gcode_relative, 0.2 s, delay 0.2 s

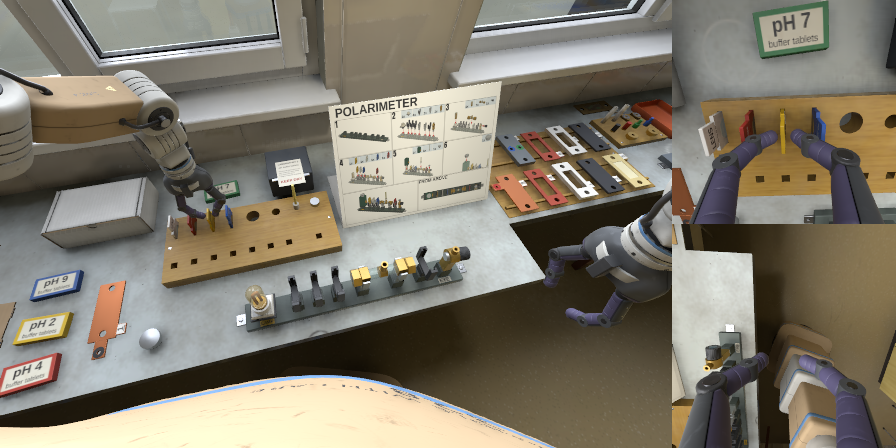R 277 -330 212, -1 0 -100, -95 -32 1, 35, tips 0 -26 146, 0 25 147. L 480 354 73, 0 0 -100, 32 -95 0, 14, tips 0 16 146, 0 -15 147. Base. Head 5 56. Camera 89 6 644, 56 5 -83, 9 -100 0

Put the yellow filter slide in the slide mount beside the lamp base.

T1 G91 G1 X0.0 Y0.0 Z0.0 A0.0 B0.0 C0.0 S34.8
T2 G91 G1 X-0.4 Y0.3 Z-0.2 A0.0 B0.3 C0.0 S12.1
T2 M100 (thumb) 0.0 -2.6 0.0
T2 M100 (index) 0.0 2.7 -0.1
